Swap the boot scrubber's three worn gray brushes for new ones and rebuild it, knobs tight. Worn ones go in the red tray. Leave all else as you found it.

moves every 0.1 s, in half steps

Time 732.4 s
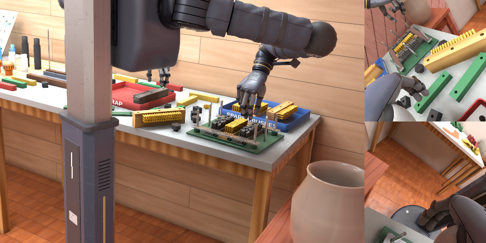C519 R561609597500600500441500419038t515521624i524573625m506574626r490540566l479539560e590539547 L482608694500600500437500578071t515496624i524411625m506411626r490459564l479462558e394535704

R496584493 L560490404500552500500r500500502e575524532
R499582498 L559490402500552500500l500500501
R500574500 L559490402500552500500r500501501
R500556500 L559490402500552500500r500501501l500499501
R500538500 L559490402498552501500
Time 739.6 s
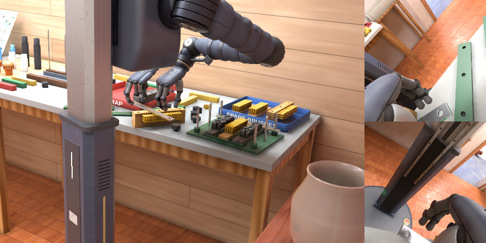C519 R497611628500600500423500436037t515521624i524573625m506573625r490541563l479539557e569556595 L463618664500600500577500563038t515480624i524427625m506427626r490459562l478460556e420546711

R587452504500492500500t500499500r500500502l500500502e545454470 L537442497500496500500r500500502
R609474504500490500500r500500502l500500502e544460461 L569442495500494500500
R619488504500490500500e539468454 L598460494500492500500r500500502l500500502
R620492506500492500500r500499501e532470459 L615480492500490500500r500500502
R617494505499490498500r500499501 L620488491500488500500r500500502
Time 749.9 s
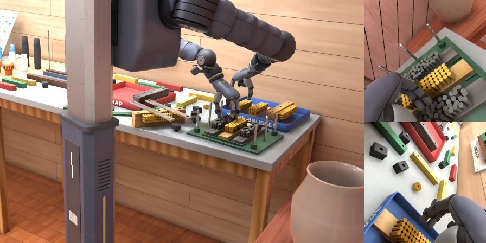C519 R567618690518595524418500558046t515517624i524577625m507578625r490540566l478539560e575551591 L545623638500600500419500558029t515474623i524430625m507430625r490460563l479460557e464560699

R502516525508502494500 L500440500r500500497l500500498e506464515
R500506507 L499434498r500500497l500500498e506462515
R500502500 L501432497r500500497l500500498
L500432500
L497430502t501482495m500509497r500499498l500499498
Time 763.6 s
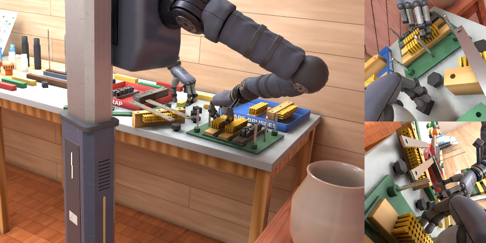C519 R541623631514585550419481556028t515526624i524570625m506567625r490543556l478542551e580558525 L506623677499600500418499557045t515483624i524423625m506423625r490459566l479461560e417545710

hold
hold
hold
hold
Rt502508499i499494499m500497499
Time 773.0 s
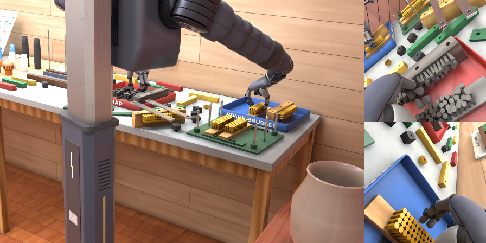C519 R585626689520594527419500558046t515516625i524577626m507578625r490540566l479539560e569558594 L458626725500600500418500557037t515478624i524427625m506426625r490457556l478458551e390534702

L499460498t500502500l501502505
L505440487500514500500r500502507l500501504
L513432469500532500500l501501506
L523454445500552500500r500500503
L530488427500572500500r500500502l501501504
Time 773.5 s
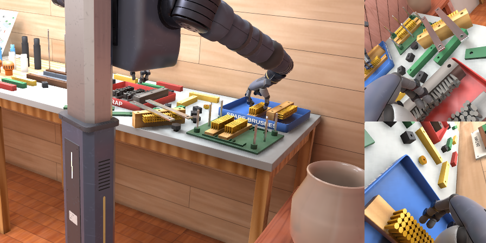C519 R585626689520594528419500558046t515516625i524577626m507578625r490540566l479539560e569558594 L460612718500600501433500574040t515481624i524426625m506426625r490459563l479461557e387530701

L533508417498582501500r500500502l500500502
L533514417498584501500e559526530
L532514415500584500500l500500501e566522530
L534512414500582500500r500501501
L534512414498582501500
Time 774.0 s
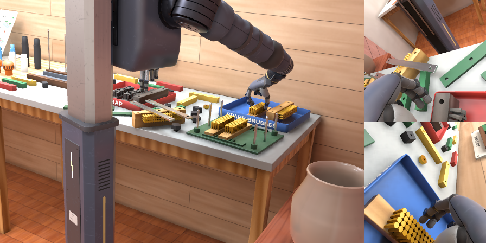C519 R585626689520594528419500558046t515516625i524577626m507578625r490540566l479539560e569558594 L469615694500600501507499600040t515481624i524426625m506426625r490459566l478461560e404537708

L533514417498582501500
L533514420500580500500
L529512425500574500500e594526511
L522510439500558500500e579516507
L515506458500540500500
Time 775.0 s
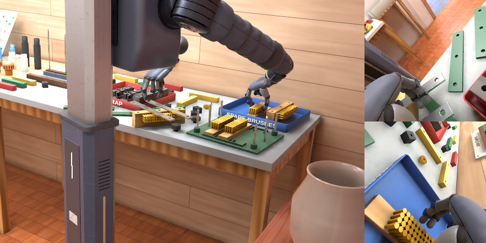C519 R585626689520594527419500558046t515516625i524577626m507578625r490540566l479539560e569558594 L478618671500600501577499563040t515481624i524426625m506426625r490460566l479461560e432546711

Rt500512500i500488500m500488500
Rt500504499i500498499m500498499
R500502500502500499500t500510497i499496498m499497498r500500498l500500498
R502498499t501518495i499493498m499494497r500500497
R502476499t502520494i499489497m499491497l501500497
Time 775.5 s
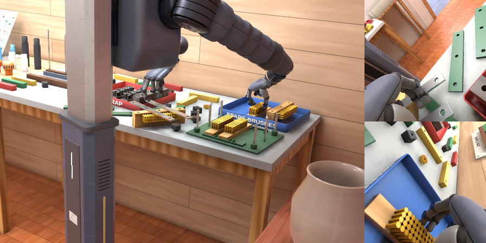C519 R585626689520594528419500558030t515525624i524570625m506570625r490540564l479539558e569559594 L478618671500600500577500564040t515481624i524426625m506426625r490460566l479461560e432546711

R500450500t502518495m500491497r500500497l501501497
R497430495t502518495m500491497r500500497e537464473
R496420483501500502500l501500498e545458460
R491418458i498490498r500500497l500500498
R483428429502500503500
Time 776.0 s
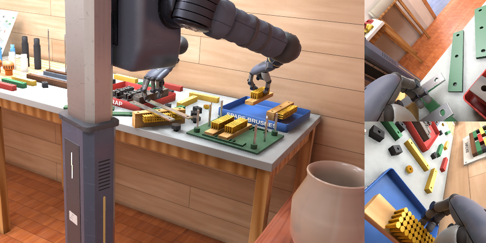C519 R584609686520594529419499558029t515525624i524569625m506569625r490540561l479540555e579550583 L478618671500600500577500564040t515481624i524426625m506426625r490460566l479461560e432546711

R478444406503500505500r500501497l500500498
R474458394503500505500
R473474388503500505500r500501498l500501498e527486380
R471484386503500505500e517486382
R471490386503498505500e507486382
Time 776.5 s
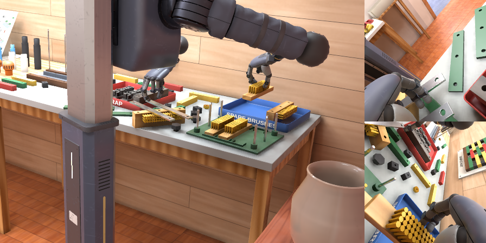C519 R577596656517593532419495559029t515525624i523569625m506569625r490541557l479540552e588546550 L478618671500600500577500564040t515481624i524426625m506426625r490460566l479461560e432546711

R473490385502498506500r499501499l500501499
R473490385502500506500
R471492386503500505500
R474506394503500505500t501518495r500502499
R480528410503500505500
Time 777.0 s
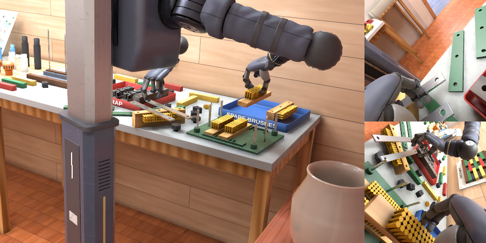C519 R569594628513593535419490558029t515525624i523569625m506569625r490542556l478541551e584541519 L478618671500600500577500564040t515481624i524426625m506426625r490460566l479461560e432546711

R487556446
R495580479
R501590497e499526513
R501588502e500528517
R500570500e498526516
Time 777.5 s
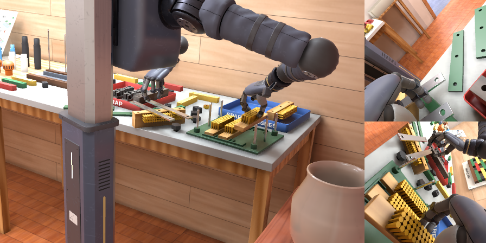C519 R567614618512593536420488558029t515525624i523569625m506569625r490543556l478542551e581546515 L478618671500600500577500564040t515481624i524426625m506426625r490460566l479461560e432546711

R499550498
R499526498
hold
R500502500
hold
R500502500
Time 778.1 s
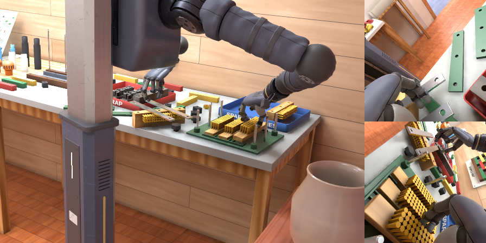C519 R567621618512593536420488558029t515525624i523569625m506569625r490543556l478542551e580549516 L478618671500600500577500564040t515481624i524426625m506426625r490460566l479461560e432546711

R500506500499498503500
R502510499501498504500
R502510499
R500508500
R499506498
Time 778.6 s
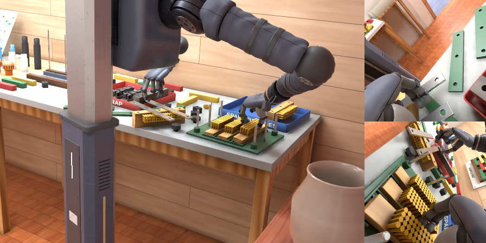C519 R567623618510593536419486557029t515525624i523569625m506569625r490543556l478542551e580550517 L478618671500600500577500564040t515481624i524426625m506426625r490460566l479461560e432546711

R498504497
R499502498498500501500
R500504500497500502500
R501504502
hold
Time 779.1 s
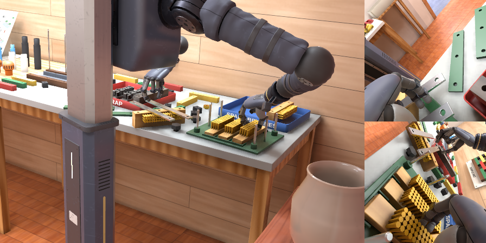C519 R566623617509593535419486558029t515525624i523569625m506569625r490543556l478542551e580550517 L478618671500600500577499564040t515481624i524426625m506426625r490460566l479461560e432546711

R502500499
R503502498499498498500
R500504500496498493500
R495506503492500488500
R493508504491500487500
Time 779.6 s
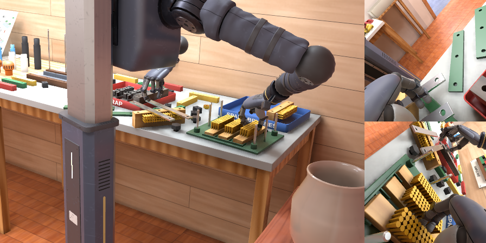C519 R567624618513594532418492557029t515525624i523569625m506569625r490543556l478542551e581550518 L478618671500600500577499564040t515481624i524426625m506426625r490460566l479461560e432546711

R493508504493500490500
R497506502497500495500
hold
R500502500
hold
Rt500514497i499492498m500494498
Rt500505499i500497499m500498499
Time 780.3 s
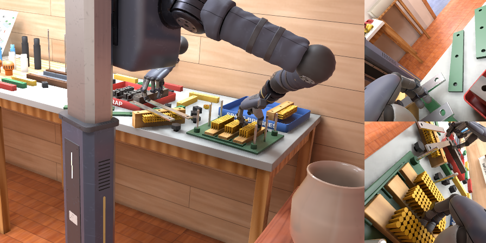C519 R566625618517594529418497557030t515525624i523569625m506569625r490543556l478542551e582550520 L478618671500600500577499564040t515481624i524426625m506426625r490460566l479461560e432546711

R500500500t500499500i500501500m500501500
Rt500498500i500502500m500502500
Rt500497500i500503500m500503500
Rt500497500i500503500m500503500
R499498498m500502500
R499480498t500498500r500498504l500499501
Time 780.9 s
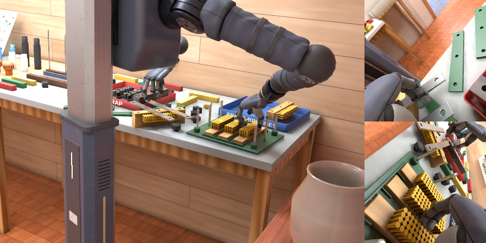C519 R566624618517594529418497557038t515521624i524573625m506574625r490543556l478542551e582550520 L478618671500600500577499564040t515481624i524426625m506426625r490460566l479461560e432546711

R500456500i500501500r500499503l501498505
R500432500t500499500r500498507l500499504
R496418501t500499500r500500504l500499503e506464491
R482418505497490502500m500501500r500500504l500500502e511466505
R465428512492474503500r500500502
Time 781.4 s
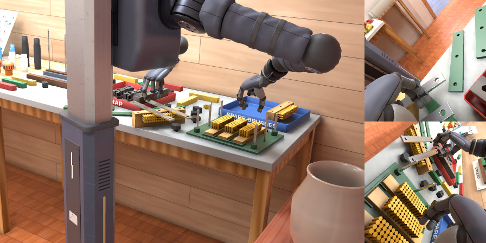C519 R564605618516594529417497555040t515520624i524574625m506574625r490541562l478540556e583542518 L478618671500600500577499564040t515481624i524426625m506426625r490460566l479461560e432546711

R432462522488454503500r500500502l501500502
R409496530485438506500r500500502
R398512535482432505500r500500502l500500502
R395516535481430501500r500499501l500500502e509524646
R394516533482430498500r500499501
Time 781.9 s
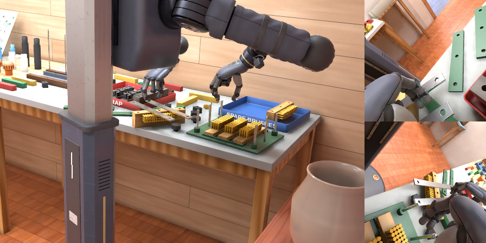C519 R540602626499598518400499502040t515520624i524574625m506575625r490541565l478540558e588547546 L478618671500600500577500564040t515481624i524426625m506426625r490460566l479461560e432546711

R393516534483430497500
R390516534482430495500
R395520530483434492500
R414538527487446492500e435512626
R437556518494462494500e442518585
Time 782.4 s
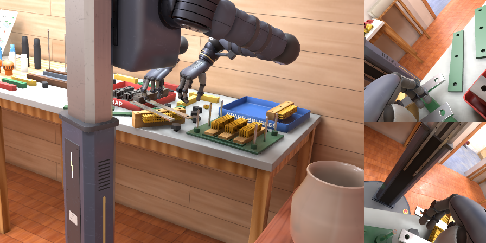C519 R512609634499600501418499443040t515520624i524574625m506575625r490540566l478540559e576552588 L478618671500600500577499564040t515481624i524426625m506426625r490460566l479461560e432546711

R468556507498480497500
R491544501
R500526500
hold
hold
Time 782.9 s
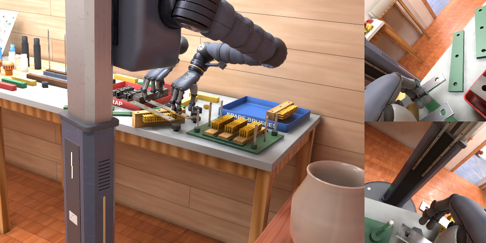C519 R508618635500600500423500436040t515520624i524574625m506575625r490540566l478540559e570556593 L478618671500600500577499564040t515481624i524426625m506426625r490460566l479461560e432546711

hold
R502510499t500502500i500499500 L499512498498500501500t500497500i500502500m500501500
R502520496t501508499i500496499m500497499r500500499l501500499 L499522498498498501500t500492499i499504499m500503499r500499498l500500498
R501524497t501503500i500498500m500499500r500499500l501500500 L502524499t500497500i500502500m500501500r500499500l501500500
R500520500t500499500i500500501r500500501 L500520500t500502500i500499500
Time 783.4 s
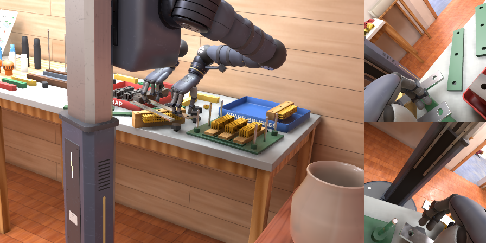C519 R508621635500600500423500436033t515524624i524572625m506573624r490540565l479540559e570558593 L478621671500600500576500564032t515475624i523428625m506428625r490459565l479461559e432548711

Ri500502501r500500501 L500512500m500499501r500500501l500500501
Ri500501500 Li500499500
R500502500
hold
Rt500503501i500495500m500497501 L500502500t500496500i500504500m500505500
R500504500t500511500i500488500m500489500 Lt500488500i500511500m500513500
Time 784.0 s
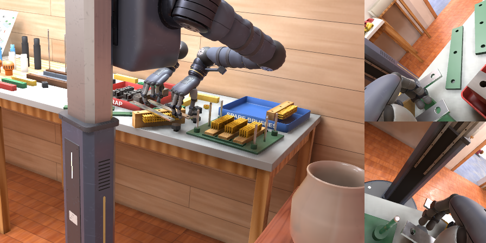C519 R508622635500600500423500436038t515521624i524573625m506573625r490540566l479540559e570559593 L478622671500600500577500564038t515480624i524427625m506427626r490459566l478461560e432548711

R498506501501498502500t500512500i500488500m500488500 L500504500i500511500
Rt500503499i500498499m500498499 Lt500491500i500505500m500506499
R500502500500500500500t501506498i499498499m500499499r500500498l500500499 Lt500501500i500502500m500502499
Rt501514496i499495498m499496498r500500497l500500497 Lt500494498i499502499m500505498r500500499l501500499
R500498500t502519494i499491497m499492497 L500498500t501487496i499507498m499509497r500500497l501500497
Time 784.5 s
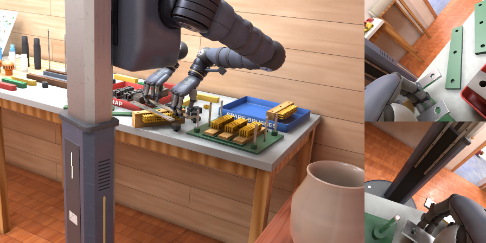C519 R508623635500600500424500435019t515531623i523564625m506565624r490540565l479540558e569559593 L478623671500600500577500564020t515472624i524436625m507437626r490459566l479461560e432548711

R500476500t501516495i499491497r500500497 L500476500t502480494i499509497m499510496
R499450498t501516495i499489497m500492497r500500497l501500498 L500450500m499510496r500500497
R501430497l501501498e518462505 L502430499t502481494i499509498m500511496r500500497l501500497
R509422499r500500497l500501498e521454503 L508422497
R539430498500496500500r500500497l500500498 L534430494500498500500r500500497
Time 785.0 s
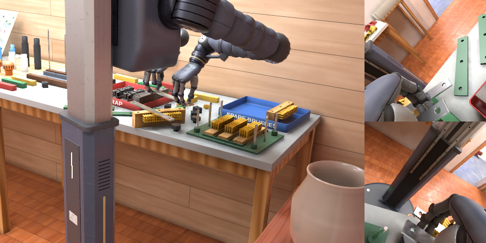C519 R509608635500600500424500436017t515532624i524563625m506564624r490540561l479540555e573552593 L479608671500600500577500564017t515470624i524438625m507438626r490460561l479461555e431543712

R576446494500492500500 L567446488501494502500r500500497l500500498
R611470493500490500500r500501497l500500498 L597470483501490502500e587494497
R630492492498488501500 L615492478500488500500e600502488
R633502492498488501500 L620500477500488500500r500499498l500499498e608506478
R630502492499488498500r499501499l500501499 L618502478500488500500e604506471
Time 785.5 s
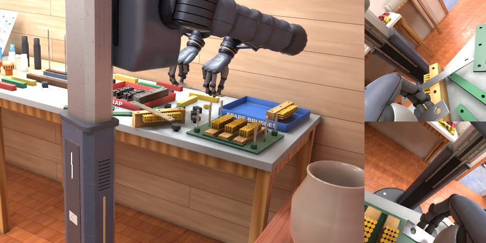C519 R538601633499600500430499429017t515531624i524563625m506564624r491541557l479540552e582544582 L505600665499600500571501571017t515470624i524438625m507438626r490460558l479461553e454542710

R630500492501488497500 L616500479502486499500e601504463
R630500492500486500500e517466482 L616500479502486499500r499499499l500499499e593502456
R631500494500486500500r500502499l500501499e512458492 L618502478502488499500e595500448
R626504494501488497500e504470499 L615506480501488497500e592500443
R608524495501490497500e497496507 L598526484501490497500r500499499l500499500e578510440
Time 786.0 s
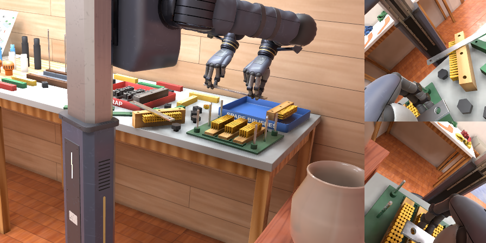C519 R574601631499600500439500421017t515531624i524563625m506564624r490543556l478542551e585536578 L537600659499600500561501579017t515470624i524438625m507438626r490458557l478459551e481543696

R582546496499490498500e493514514 L576548487502492499500e562518439
R544554497e491520516 L542556494e536518456
R514546500 L513550501
R498526501 L499532503501500497500
hold
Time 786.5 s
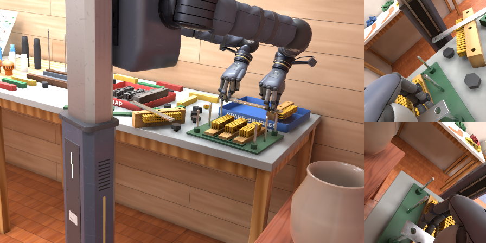C519 R586611630499600500442499418017t515531624i524563625m506564624r490543556l478542551e583541581 L548611657499600500558501581017t515470624i524438625m507438626r490458556l478458551e491548685

R498502501502500499500
R500502500
L500502500
R500508500498498501500 L498508501498500501500
R499516503498498504500 L498514501497498502500
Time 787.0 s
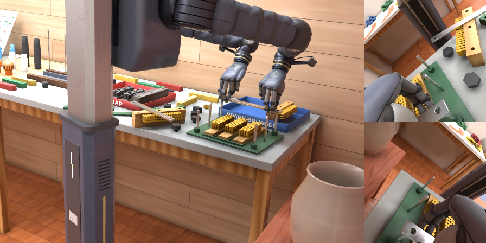C519 R586612630499600500442500418017t515531624i524563625m506564624r490543556l478542551e583541581 L548612657500600500558500581017t515470624i524438625m507438626r490458556l478458551e491548685

R498518501 L500518500
R500520500498500501500 L500520500499500503500
R500534500 L499534498
R500550500 L499550498
R500554500t502517495i498490497 L498556501
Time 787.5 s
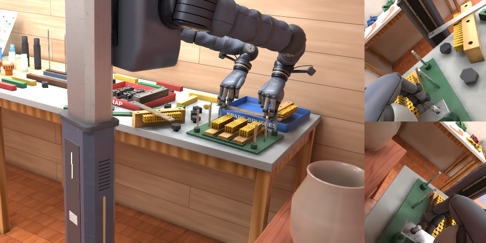C519 R586621630497600499442497418017t515531624i524563625m506564624r490543556l478542551e580546584 L548620657497600499558503582017t515470624i524438625m507438626r490458556l478458551e492552682

R500550500 L498552501
R499540498 L500540500
R499528498 L500528500
R500514500
hold
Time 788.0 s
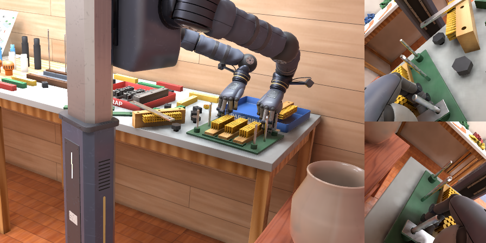C519 R586630630498600499443497418017t515532624i523563625m506564624r490543556l478542551e577551587 L548629657497600499558503582017t515470624i524438625m507438626r490458556l478458551e494557677

L498502501
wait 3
Rt501509498i499495499m500497499 Lt501490498i499504499m499505498
Rt501500500i500499500m500499500 L500500500t501500500i500501500m500501500
Rt500498500i500501500m500501500 Lt500502500i500498500m500499500
Rt500497500i500503500m500503500 Lt500502500i500497500m500497500
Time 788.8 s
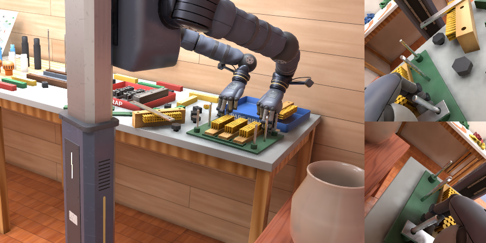C519 R586630630498600499443498418021t515529624i523564626m506565625r490543556l478542551e577551587 L547629657497600499558503582021t515473625i524437626m507437626r490458556l478458551e493557677

R500502500t500497500i500504500m500504500 Lt500503500i500496500m500496500
R500498500t500492500i500508500m500508500r500499502l500499501 L500496500t500507500i500492500m500490500r500501502l500501501
R498476501m500506500r500497504l501497503e511478495 L500476500t500507500i500491500r500503503l500500503
R498450501r500499505l500498504 L500452500m500493499r500502506l500501504e494470526
R500426500r500499503l501498506 L500426500i500497500e492460534
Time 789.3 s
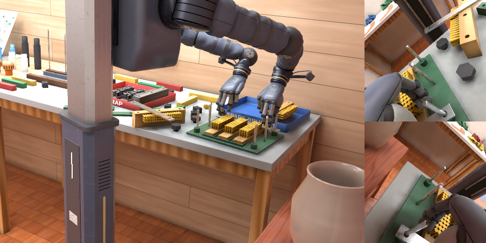C519 R586624631498600499443498418036t515522624i523572625m506572625r490541559l478540553e579547585 L548624657498600499558502582037t515479625i524427626m507427626r490460559l478459554e493554680

R499412498t500499500r500501504 L497410499r500500503l501502505e489456537
R492406498m500501500r500500504l501500504 L488406501500502500500m499500500r500500502l501502503e481456540
R478412500500502500500l500500502e518446480 L474416501r500500502l501501503e471460543
R441442499500506500500l500500502e515456480 L436454505500506500500r500500502l500500502
R406476496500508500500r500500502e510480483 L399494508500510500500r500500502
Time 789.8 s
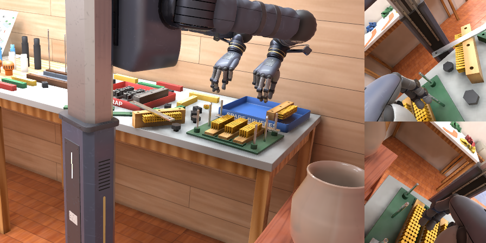C519 R577601630498600499440499420038t515521624i523573625m506573625r490541564l478539559e585534579 L538602658498600500561501579039t515480625i524427626m506426625r490460564l479461559e485544693

R386498495500510500500r500499501e505500489 L383520509500510500500r500500502l500500501
R381508496500512500500r500499501 L380528509499510498500
R380514494500510500500r500499501 L382530507498512501500
R378516495500510500500 L382530507498512501500
R380514494500512500500 L382528507500512500500e406500529
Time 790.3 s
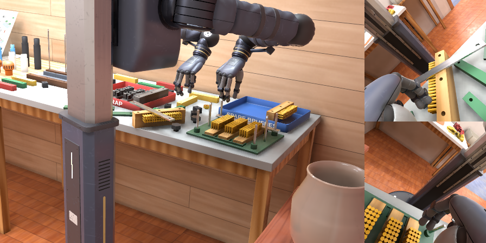C519 R547602629500600500434500425038t515521624i523573625m506573625r490540566l478539560e585537579 L508608660499600500568501573039t515480625i524427626m506426625r490460566l478461559e458547707

R380514494501512502500 L382528507500512500500
R378512495501510502500 L382528508500510500500
R378514495500510500500 L384530506500510500500
R381516496500510500500 L389526507500510500500
R386524495501510502500 L396524507500510500500
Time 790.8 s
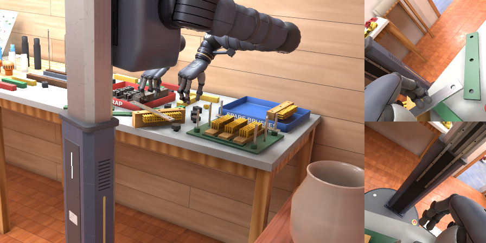C519 R511606628500600500426500433038t515521624i523573625m506573625r490540566l478539560e578544589 L473615663501600500576499565039t515480625i524427626m506426625r490460566l478461559e431547711

R397540495501510502500 L420520506501508502500
R412554495500508500500e460536537 L446514503501506502500
R437550497500506500500 L476508500
R463538499501504502500
R483522500 L500502500
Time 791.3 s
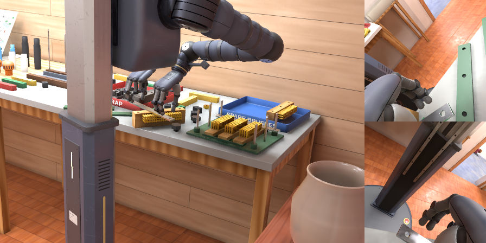C519 R493617628501600500422500437038t515521624i523573625m506573625r490540566l478539560e569553598 L463618664501600501578499562039t515480625i524427626m506426625r490460566l478461559e420545711

hold
hold
hold
R502512499 L503512501498500501500
R503522501 L503522501
R503522501 L500524500e507502500
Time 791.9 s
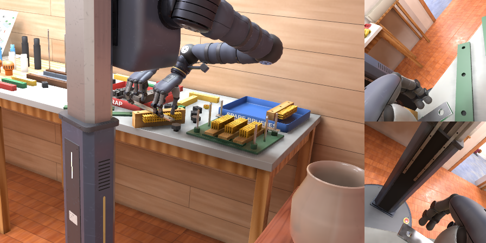C519 R492620628500600500422500437038t515521624i523573625m506573625r490540566l478539560e568555597 L463620664500600500578500562039t515480625i524427626m506426625r490460566l478461559e421546710

R500518500 L500520500
R499512498
hold
L500502500
hold
Rt500504500i500496500m500497500 Lt500495500i500505500m500504500
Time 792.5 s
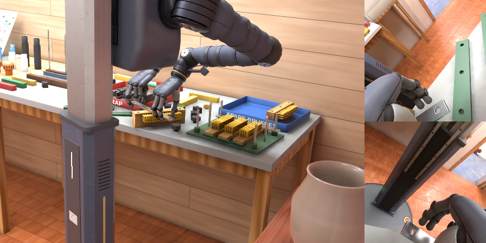C519 R492622628500600500422500437038t515521624i523573625m506573625r490540566l478539560e567556597 L463622664500600500578500562039t515480625i524427626m506427625r490460566l478461559e421547710

R500504500t500511500i500488500m500489500 L500504500t500487500i500513500m500512500
R500504500500502500500t500511500i500488500 Lm500512500
R500504500t500509500i500494499m500490500 Lt500496499i500503499m500502499
Rt500501500i500499499m500496500 Lt501491497i499504498m500503498r500499498l501500498
Rt501503499i500496499m500499500 Lt501483494i499507497m500506497r500500497
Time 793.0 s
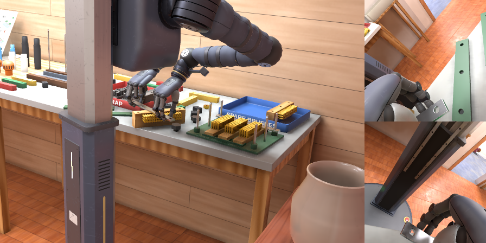C519 R492623628500600500422500438020t515529625i524564625m507563626r490540566l478539560e567556597 L463623664500600500578500562019t515469624i524436625m506435625r490460565l479461559e421547710

R500498500t501511497i499492499m500496498r500500497l500500498 L502500499t502481494i499510497m500509497l501500497
R503476498t502519493i499490497m499493496l501500497 L505478497r500500497
R513452494500498500500t502520493i498490497m499492496r500500497 L512452492i498510497r500500497l501500497
R543442481500494500500t502520493i498488496m499491496r500500497l501501497 L536442475500496500500t501483495m499508497
R576446466500492500500r500500497e553452454 L566444455500490500500i498510497r500500497l500500498
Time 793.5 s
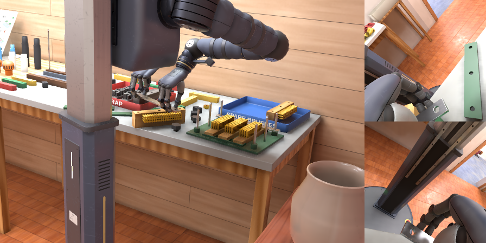C519 R497614626500600500423500436017t515531624i523562625m506563625r490540563l479539557e572552594 L467614662500600500577500563017t515468624i524436625m506436625r490460561l479461555e424545711

R601458456500490500500t502519494l501500498e562450434 L586456442500488500500l500500498
R612470451500488500500r500500497l500500498 L597470437500488500500
R613480450500486500500 L600480434500488500500r500499498l500499498e614512486
R613484450499486498500r500501497l500500498 L598484434500486500500e611508478
R613484450499486498500 L598484434499486498500e605508470
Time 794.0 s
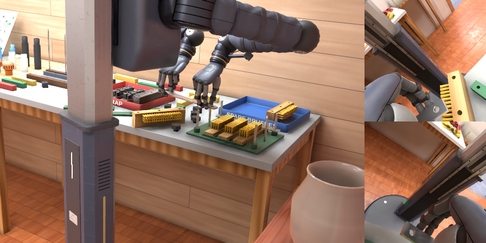C519 R529605611500600501431501427017t515530624i524562625m506562625r491540558l479540553e586541572 L495605643499600500568500573017t515468624i524436625m506436625r490459558l479460552e453548708

R613484450500486500500l500501498 L599484435499488498500r500499499l500499499e601508463
R613486450498486501500r499501499 L600484434499486498500e598504455
R610490452497486499500 L597490437499486498500e590502451
R596512459499488498500 L583512444499490498500m500509496r499499499l500499499
R575536468499492498500r500501499l500501499 L565536456499492498500
